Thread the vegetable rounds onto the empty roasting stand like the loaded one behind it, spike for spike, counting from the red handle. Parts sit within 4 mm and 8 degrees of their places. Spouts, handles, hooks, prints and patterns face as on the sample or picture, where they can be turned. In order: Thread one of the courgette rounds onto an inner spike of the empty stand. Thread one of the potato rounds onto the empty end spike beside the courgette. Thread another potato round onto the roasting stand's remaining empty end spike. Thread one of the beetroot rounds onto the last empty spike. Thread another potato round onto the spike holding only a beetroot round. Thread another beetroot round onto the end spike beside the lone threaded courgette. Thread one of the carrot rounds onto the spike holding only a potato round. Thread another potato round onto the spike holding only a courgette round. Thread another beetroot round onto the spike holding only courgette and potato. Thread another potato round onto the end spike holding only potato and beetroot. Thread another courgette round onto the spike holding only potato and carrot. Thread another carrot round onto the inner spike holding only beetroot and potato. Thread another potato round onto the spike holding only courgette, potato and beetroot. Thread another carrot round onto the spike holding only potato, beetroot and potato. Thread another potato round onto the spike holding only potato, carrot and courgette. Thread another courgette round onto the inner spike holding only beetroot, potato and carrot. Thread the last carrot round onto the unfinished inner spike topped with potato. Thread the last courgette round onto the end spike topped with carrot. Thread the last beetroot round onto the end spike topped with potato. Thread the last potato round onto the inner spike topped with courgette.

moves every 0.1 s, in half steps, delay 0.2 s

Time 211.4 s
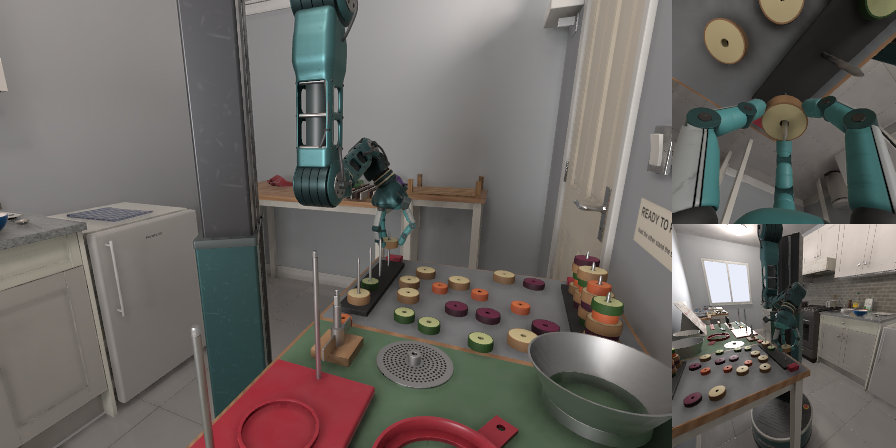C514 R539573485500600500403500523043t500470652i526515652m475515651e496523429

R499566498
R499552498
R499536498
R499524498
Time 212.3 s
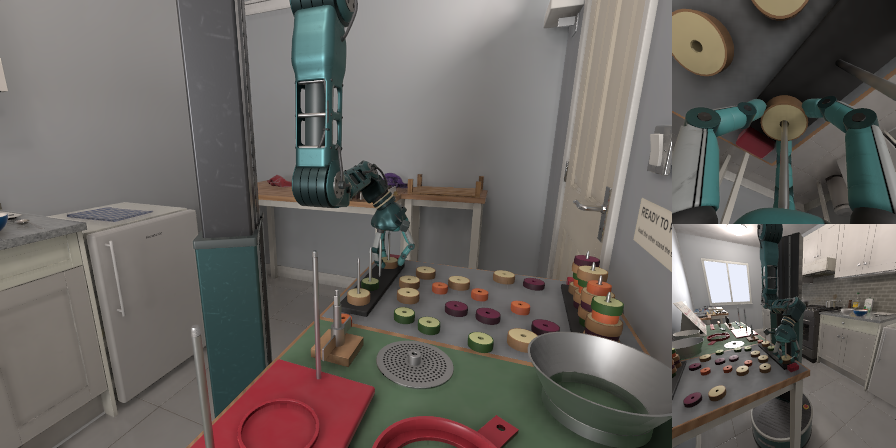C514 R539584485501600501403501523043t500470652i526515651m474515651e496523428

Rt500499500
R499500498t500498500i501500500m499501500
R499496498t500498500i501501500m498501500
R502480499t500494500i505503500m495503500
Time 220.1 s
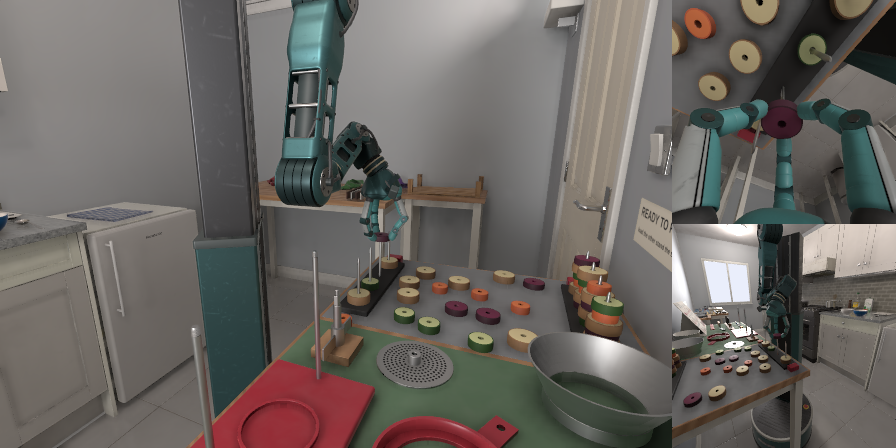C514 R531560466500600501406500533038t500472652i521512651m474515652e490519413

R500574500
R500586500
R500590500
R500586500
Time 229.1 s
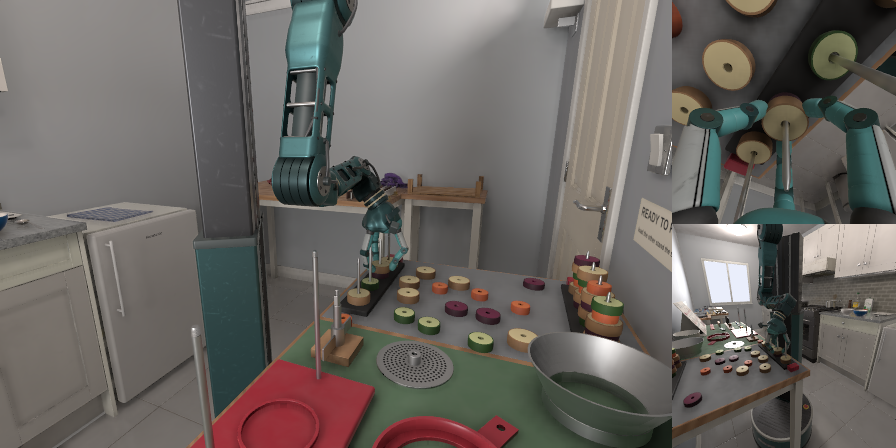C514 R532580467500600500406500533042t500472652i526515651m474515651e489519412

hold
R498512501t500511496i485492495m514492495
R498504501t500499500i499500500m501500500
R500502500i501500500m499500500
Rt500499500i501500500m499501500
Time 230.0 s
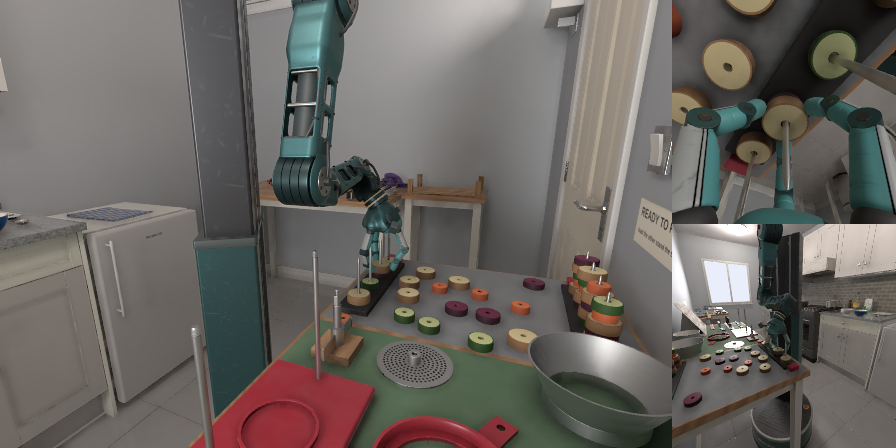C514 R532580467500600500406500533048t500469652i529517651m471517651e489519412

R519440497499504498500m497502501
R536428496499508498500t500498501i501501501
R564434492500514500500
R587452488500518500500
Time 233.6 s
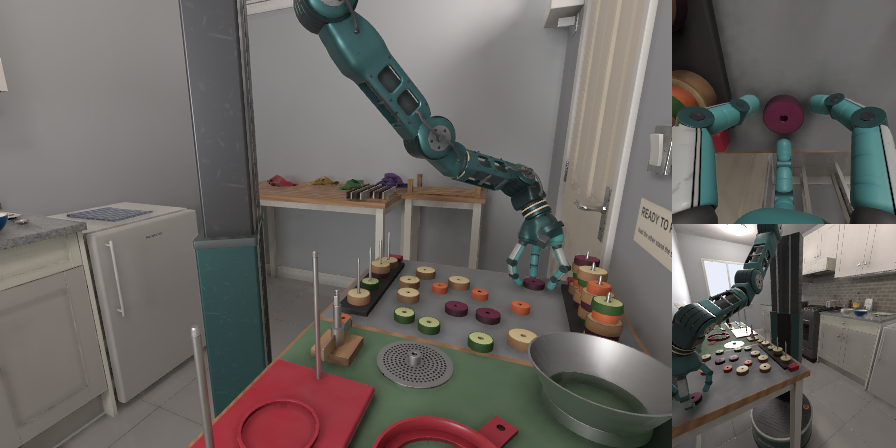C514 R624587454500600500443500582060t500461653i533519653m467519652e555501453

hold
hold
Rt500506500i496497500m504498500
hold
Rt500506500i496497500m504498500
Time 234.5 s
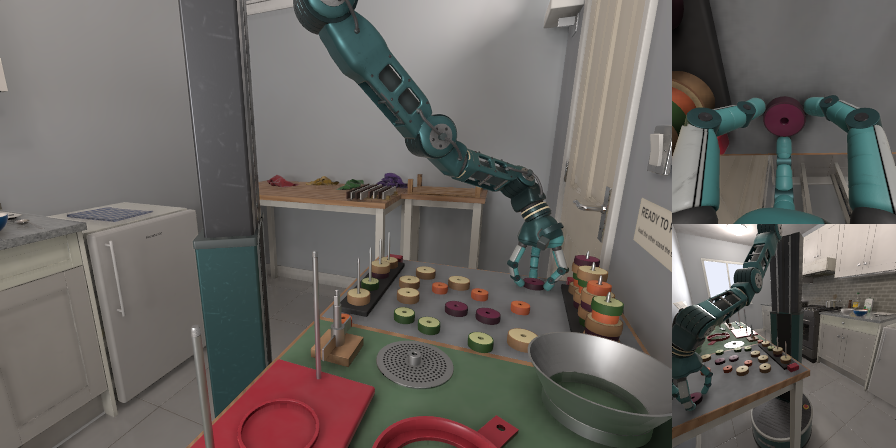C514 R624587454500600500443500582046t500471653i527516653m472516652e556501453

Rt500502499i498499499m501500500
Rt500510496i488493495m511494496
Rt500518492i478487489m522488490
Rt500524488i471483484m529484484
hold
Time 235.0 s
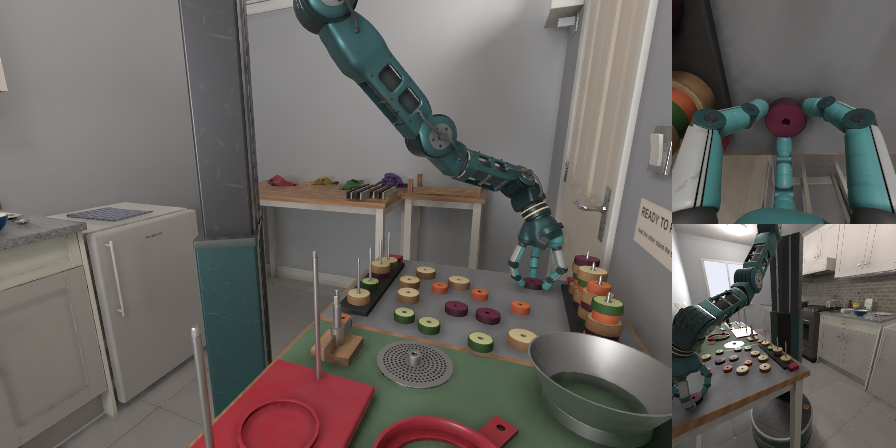C514 R623587454500600500443500582041t500473653i526515652m474515652e556501453

Rt500523489
R500498500
R500492500
R500482500
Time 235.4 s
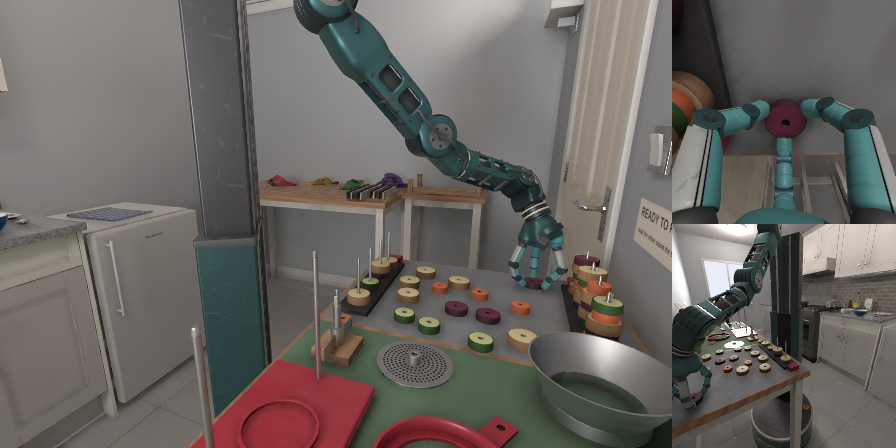C514 R624587454500600500443500582039t500474652i525514652m474515652e556501453

R500468500
R500454500
R500444500
R500442500
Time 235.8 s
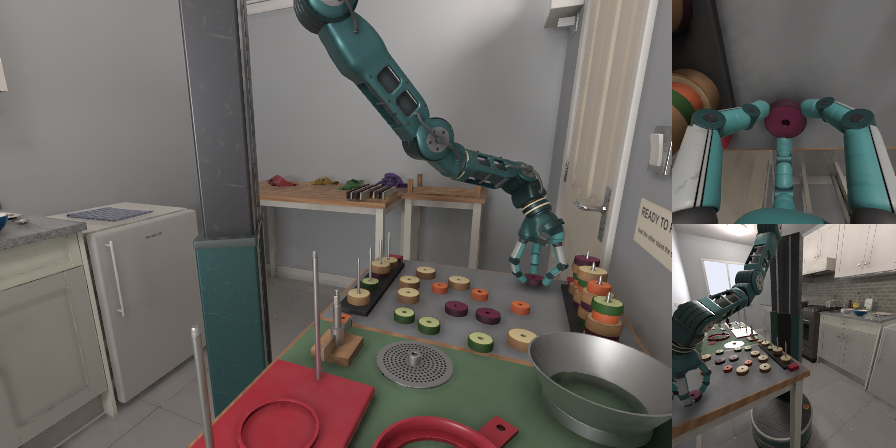C514 R624582454500600500443500582039t500474652i525514652m474515652e552504452

R499446498
R496454495
R484462482
R465466462
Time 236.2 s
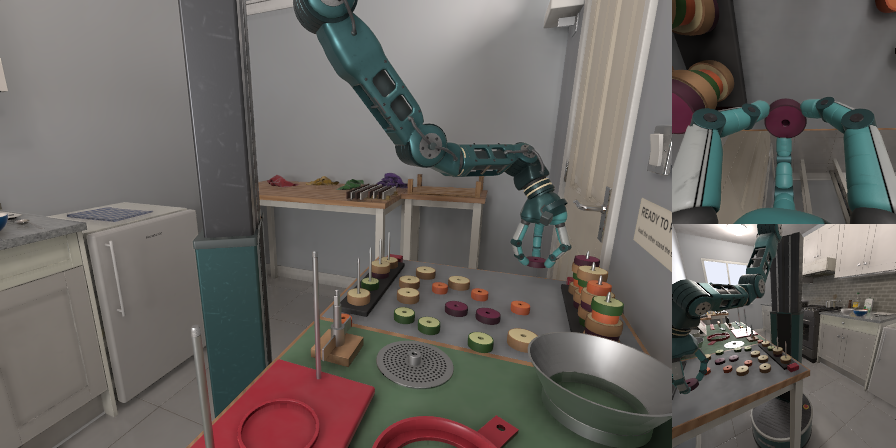C514 R623571454501600500443500582039t500474652i525514652m474515652e549506451

R447476440
R437484430
R444496437
R461508457
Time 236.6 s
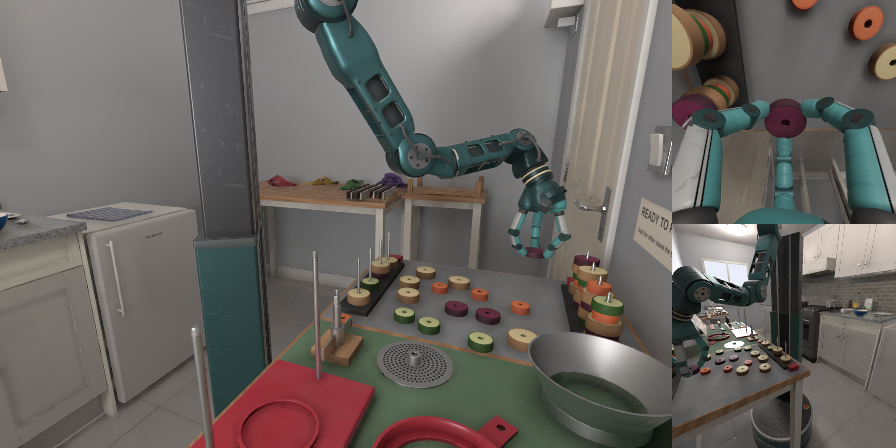C514 R614564443501600500443500582039t500474652i525514652m474515652e539514445

R479512478
R494506492
hold
hold
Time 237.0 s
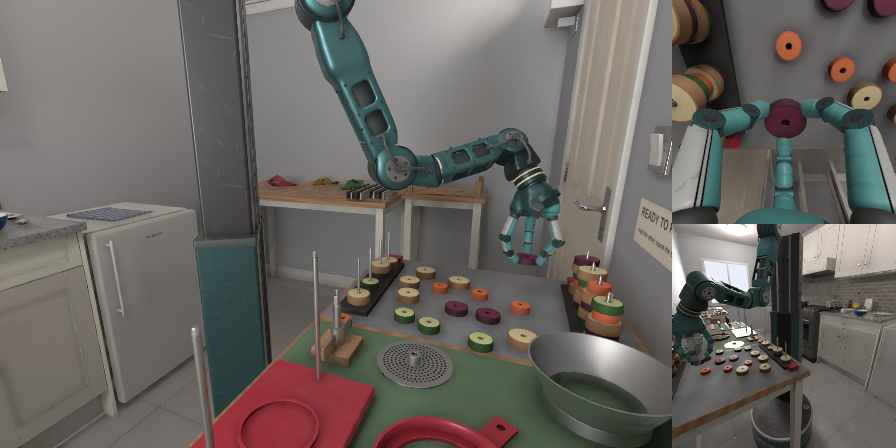C514 R608566437500600500443500582039t500474652i525514652m474515652e533517442

hold
B496500497
R500500500 B486500488
B471501474
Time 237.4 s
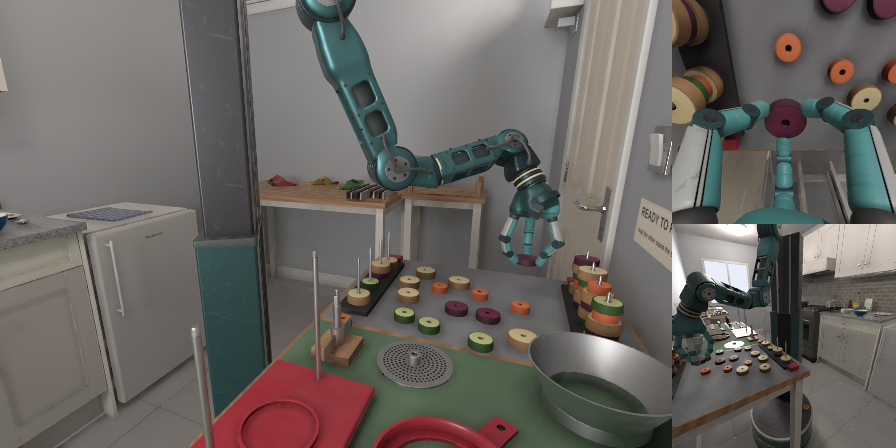C514 R608566437500600500443500582039t500474652i525514652m474515652e533517442

R493498498 B456502461
R488494495 B445502453
B440503450
B441503449
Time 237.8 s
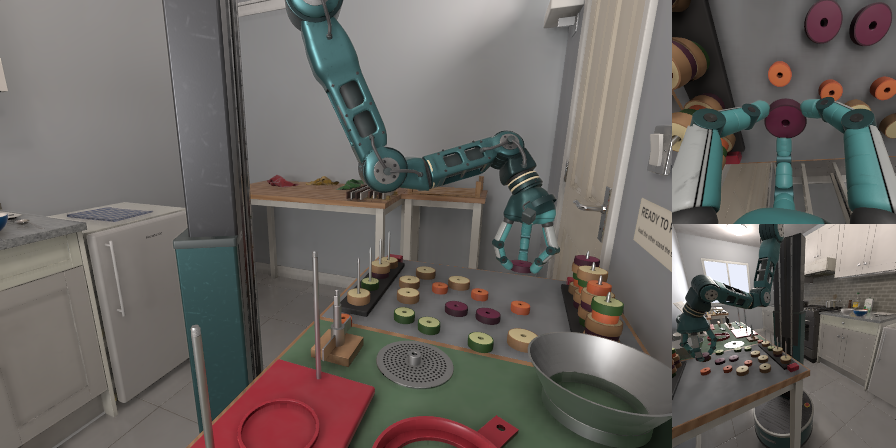C514 R596566425500600500450500587039t500474652i525514652m474515652e518517435

R501500502 B447502454
B457501465
Rt500522490i473485485 B470501475
hold
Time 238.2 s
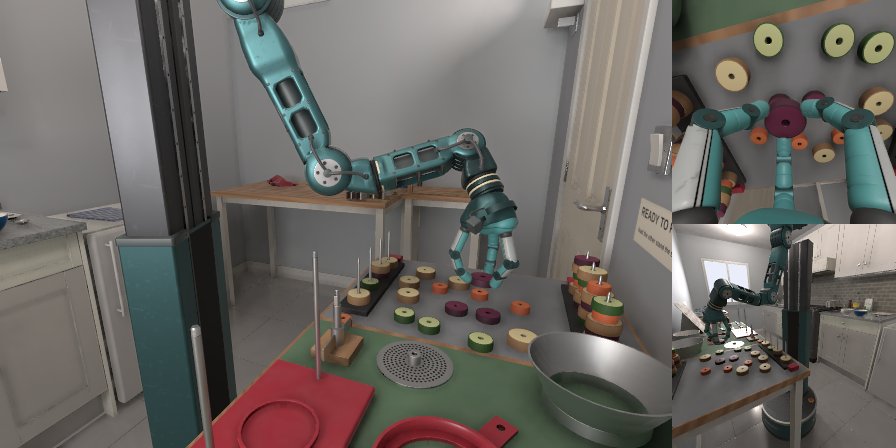C514 R568565407501600500463500593039t500474652i525514652m475515652e495517429

R507502502 B498500502
B503500514
B504500524
B506500534
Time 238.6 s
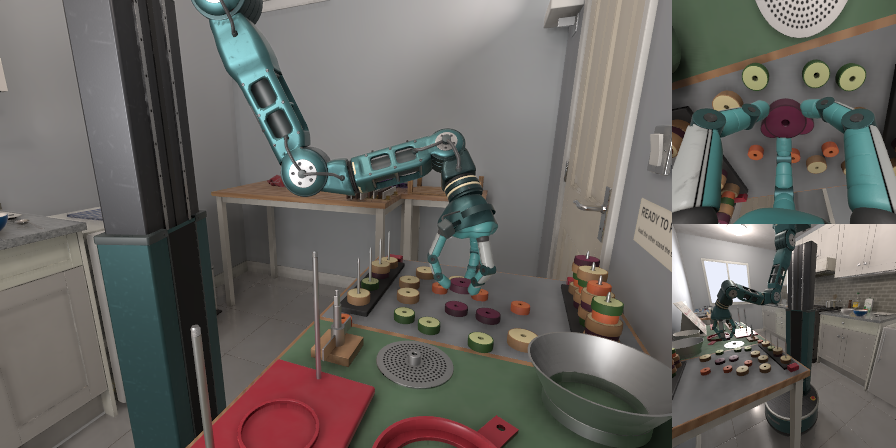C514 R563565405501600500465500594039t500474652i525514652m475515652e492517428

R497498503500498500500 B507500544
R497498503 B508501552
B509501561
R501502502 B510501567
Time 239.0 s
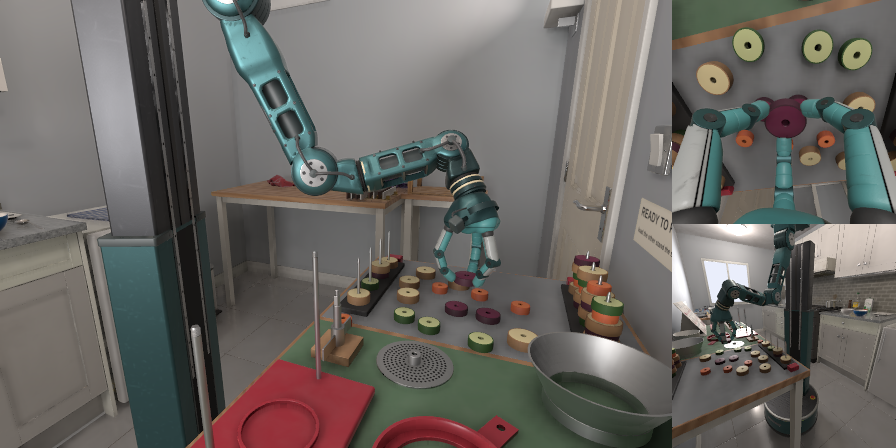C514 R568566418500600500455500589039t500474652i525514652m475515652e495517435

B512501573
B513501577
B513501580
B513501584
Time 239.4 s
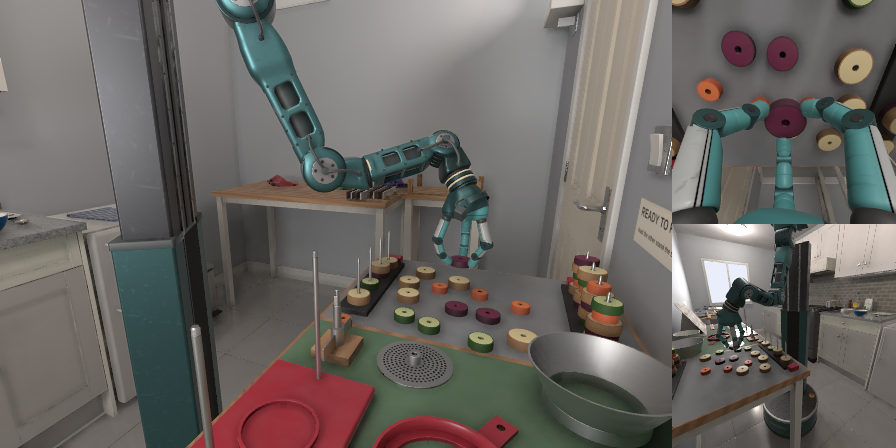C514 R573566448500600500436500577039t500474652i525514652m475515652e498517446

Ri472486485 B513501585
Ri472486485 B513501585
R501500502i472486485 B513501583
Ri472486485 B513501580
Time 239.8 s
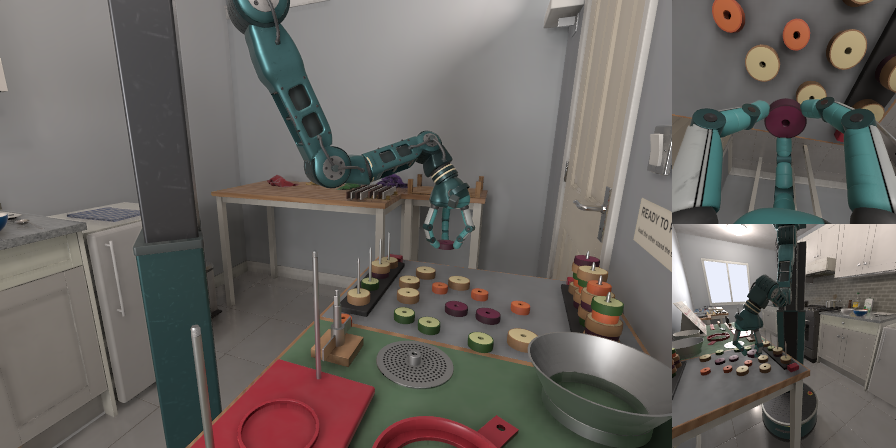C514 R572566476500600500421500561039t500474652i525514652m475515652e499517460

Ri472486485 B512501576
Ri472486485 B511501571
Ri472486485 B510501565
Ri472486485 B509501557
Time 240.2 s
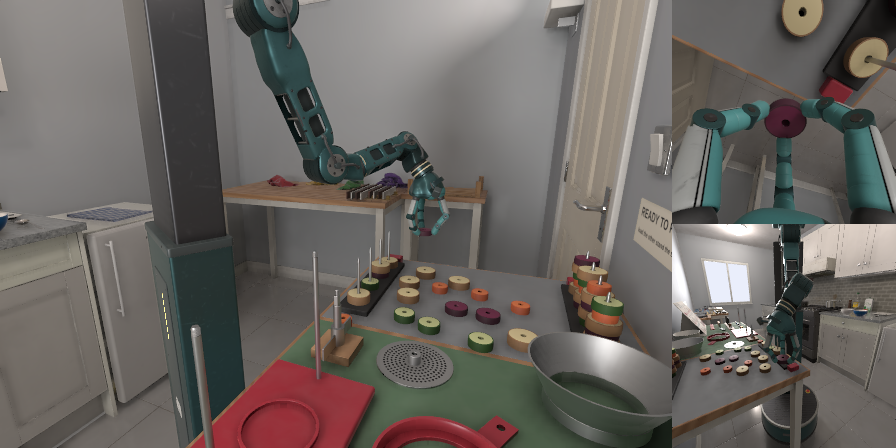C514 R564566505500600500409500542039t500474652i525514652m475515652e496516473

Ri472486485m528483484 B508501548
R500500497i472486485m528483484 B506501539
Ri472486485m528483484 B505501529
Ri472486485m528483484 B503501520
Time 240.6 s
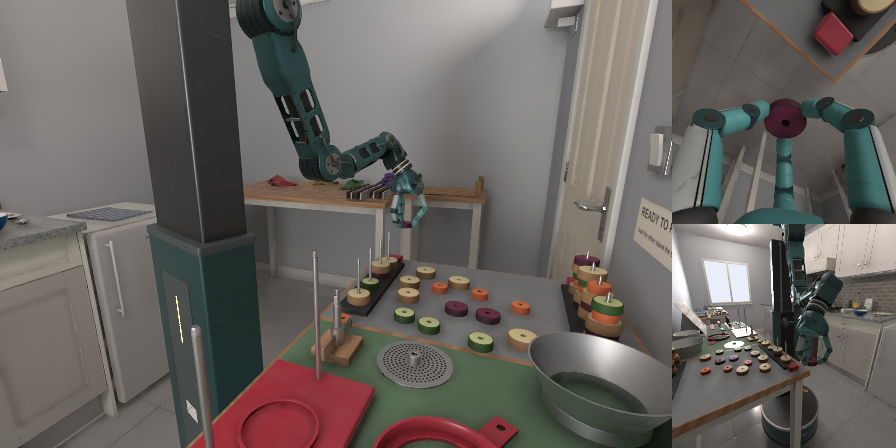C514 R555566524500600500404500527039t500474652i525514652m475515652e493517481

R500498497i472486485m528483484
Ri472486485m528483484
Ri472486485m528483484
Ri472486485m528483484
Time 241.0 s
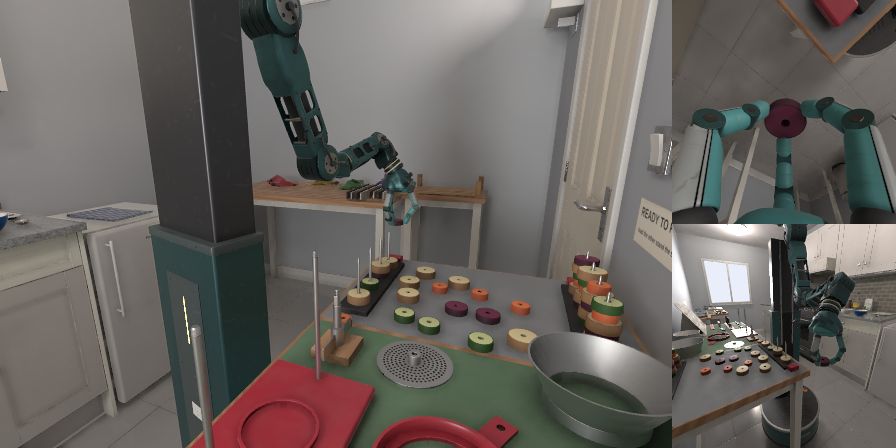C514 R552566529500600500403500523039t500474652i525514652m475515652e492517483

Ri472486485m528483484
Ri472486485m528483484
Ri472486485m528483484
Ri472486485m528483484
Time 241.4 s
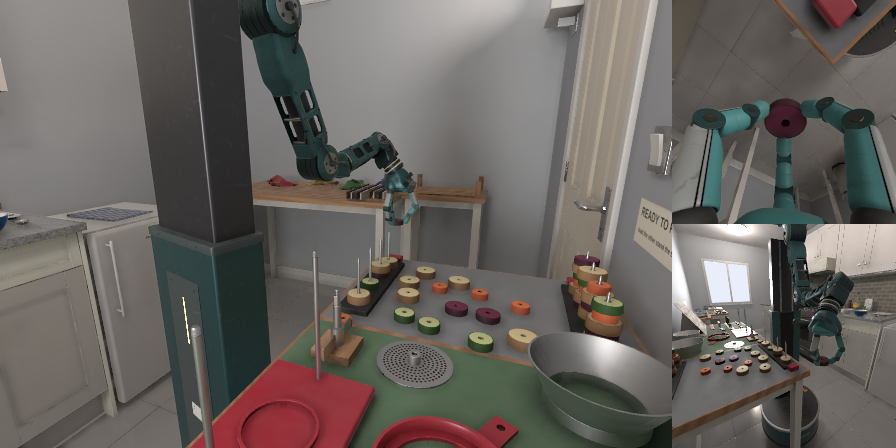C514 R552566529500600500403500523039t500474652i525514652m475515652e492517483

Ri472486485m528483484
Ri472486485m528483484
Ri472486485m528483484
R499494496i472486485m528483484 B500500500
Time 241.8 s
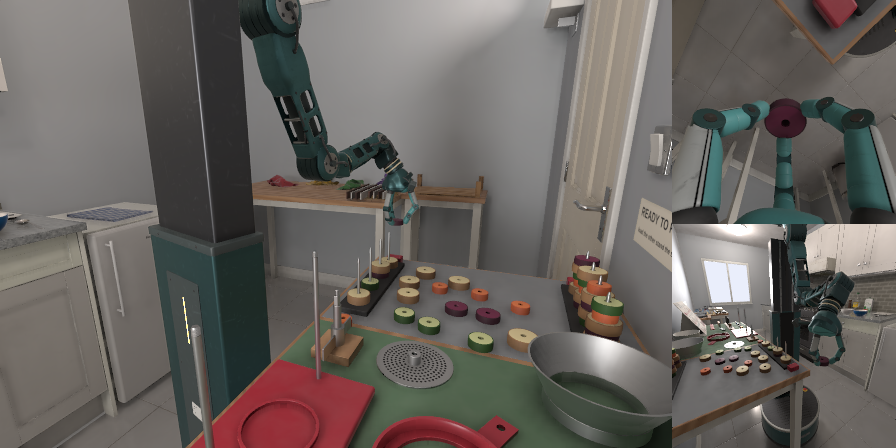C514 R552566529500600500403500523039t500474652i525514652m475515652e492517483

R494480487500504500500i472486485m528483484
R487468469500510500500i472486485m528483484
R479464442500520500500i472486485m528483484
R470468418500526500500i472486485m528483484
R463472405498530501500i472486485m528483484
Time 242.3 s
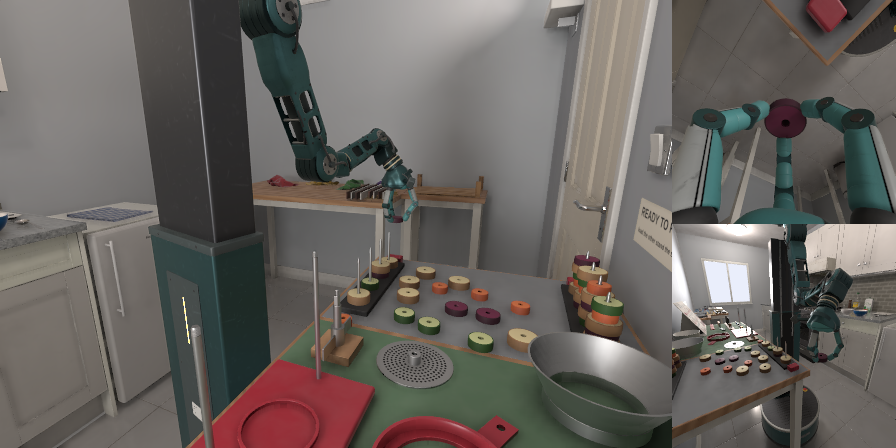C514 R550561525500600500404500527039t500474652i525514652m475515652e490518479

R461478399498532501500i472486485
R463482398498534501500i472486485
R461486396498534501500i472486485
R461488396498534501500i472486485
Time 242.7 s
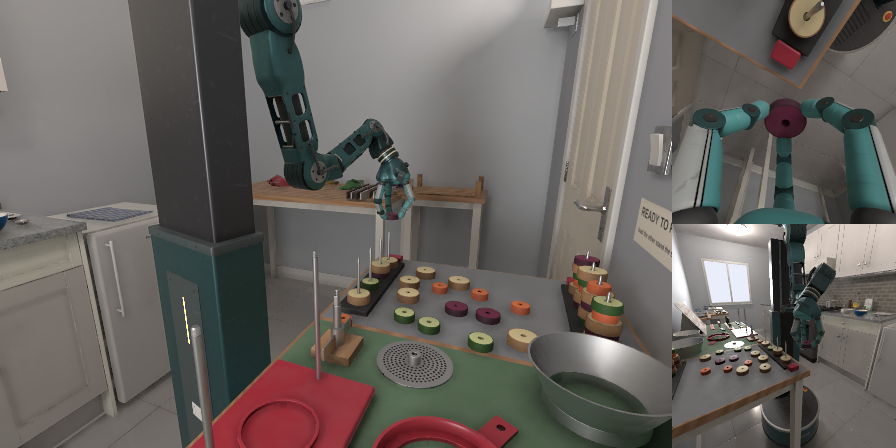C514 R543556505500600501412500547039t500474652i525514652m475515652e482522468

R461490396498534501500i472486485
R461490396497534500500i472486485
R460492398497534500500i472486485
R460492398498534501500i472486485
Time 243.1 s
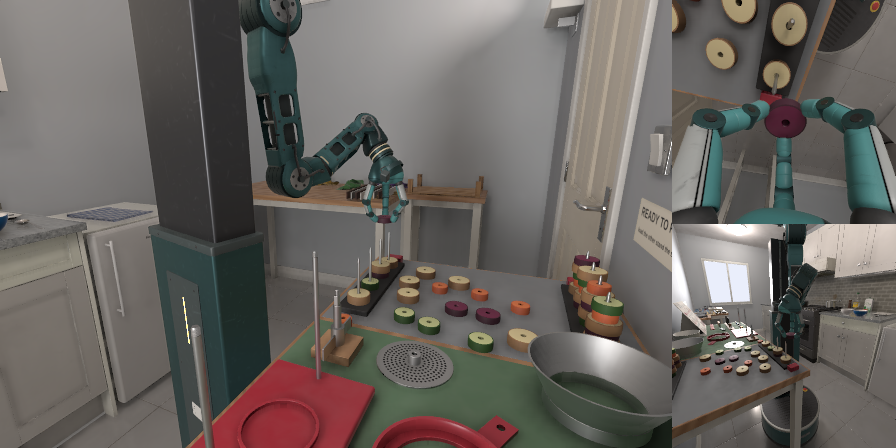C514 R535553484500600501426499567039t500474652i525514652m475515652e473523458

R461494396498534501500i472486485
R461496396500534500500i472486485
R461498396499534498500i472486485
R461500396497534500500i472486485
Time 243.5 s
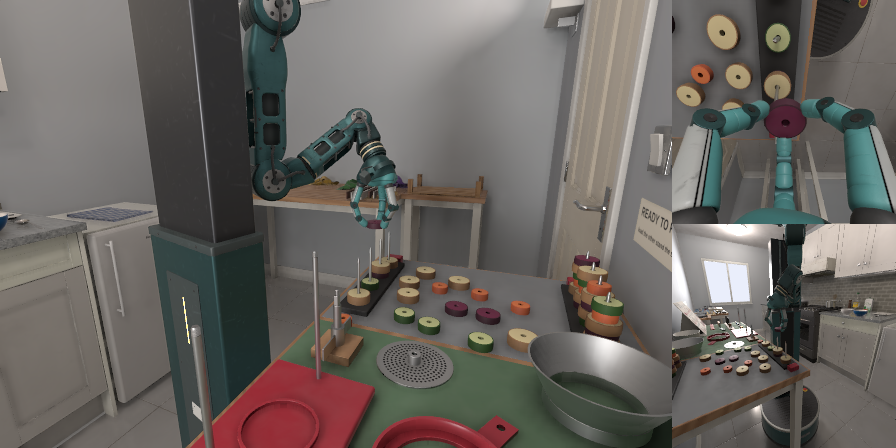C514 R527552462500600501445499583039t500474652i525514652m475515652e461523453

R462504401497532500500i472486485
R465510406498530501500i472487485m528483483
R473516423498524501500i472487485m528483483
R484524451497516500500i472487485
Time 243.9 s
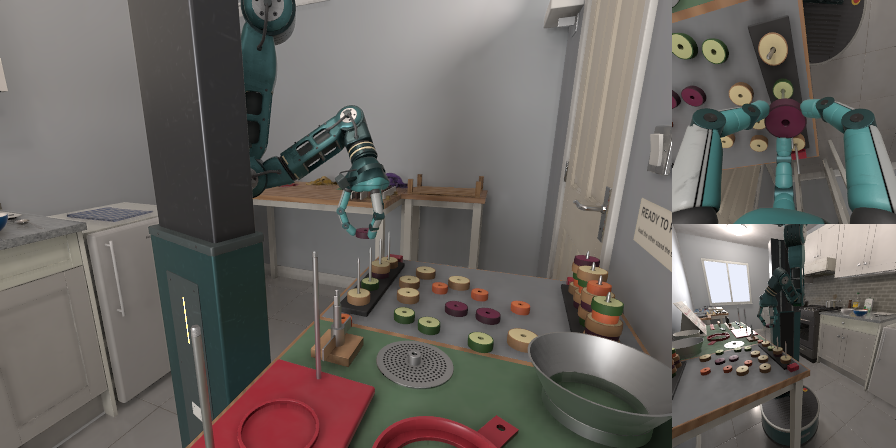C514 R518552442501600501466499594039t500474652i525514652m475515652e451521458

R494524474i472486485m527483484
R498514491498502501500i472486485m527483484
Ri472486485m527483484
Ri472487485m527483484
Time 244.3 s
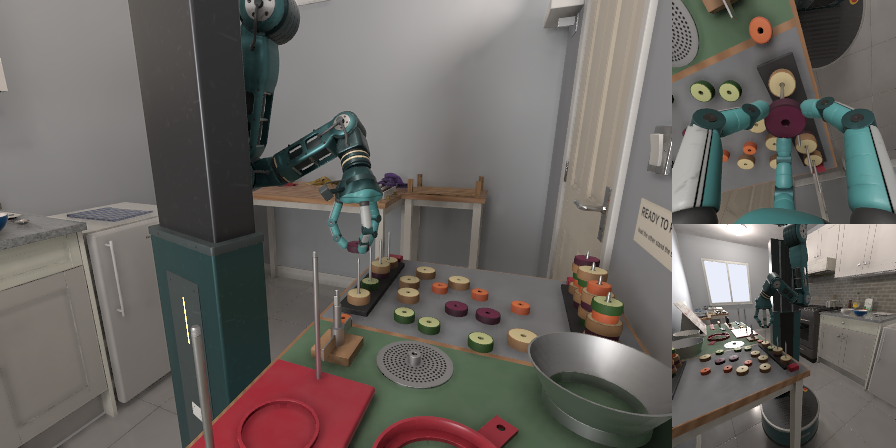C514 R515556432500600500475500597039t500474652i525514652m475515652e450521461

Ri472487485m527483484
R502504499i472487485m527483484
R502514496499500498500i472487485m527483484
R502522496i472487485m527483484
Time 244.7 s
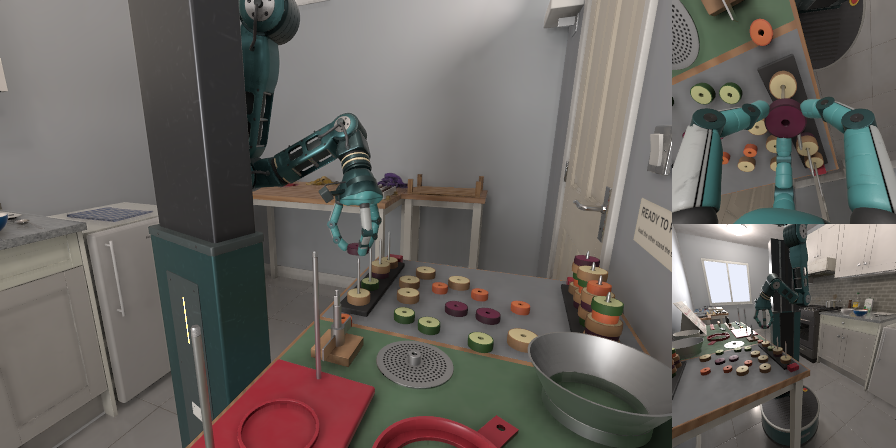C514 R515557432500600500475500597039t500474652i525514652m475515652e450521461

R500522497i472487485m527483484
R500522500i472487485m527483484
R500526500i472487485m527483484
R500538500i472487486m527483485
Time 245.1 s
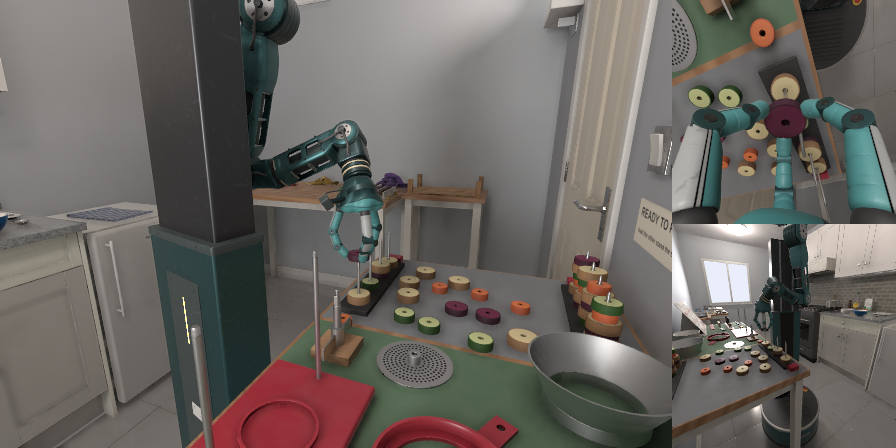C514 R516560432501600499475501597039t500474652i525514652m475515651e449520462

R500552500m526485487
R500564500
R500572500
R500574500
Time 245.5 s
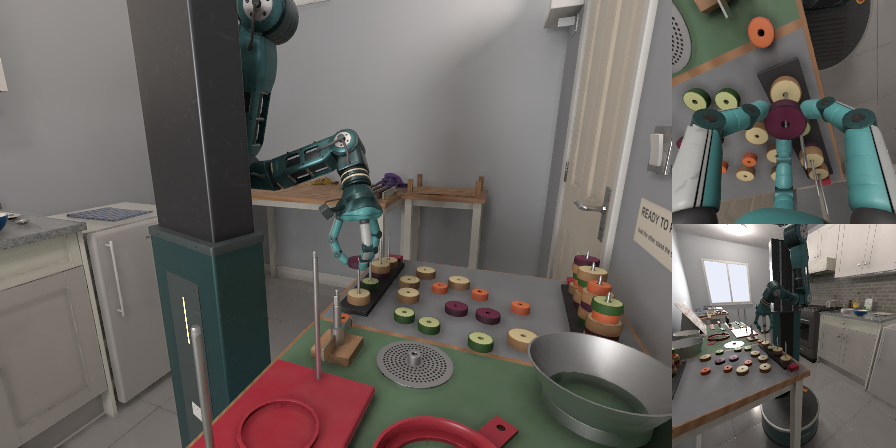C514 R516567432501600499475501597039t500474652i524514651m475515651e447520462

R500572500
R500564500
R500552500
R500540500
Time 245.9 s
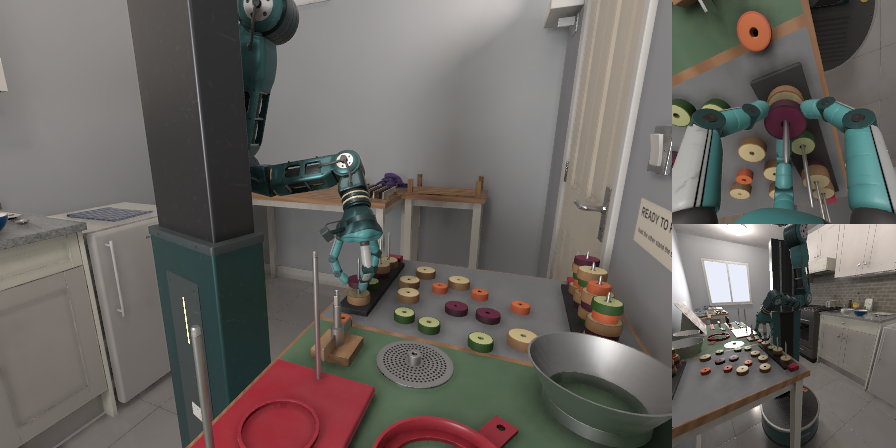C514 R516578432501600499475501597039t500474652i524514651m475515651e446520462

hold
hold
R500512500t500519492i477487489m523487490
R500504500t500508497i490494497m510494497
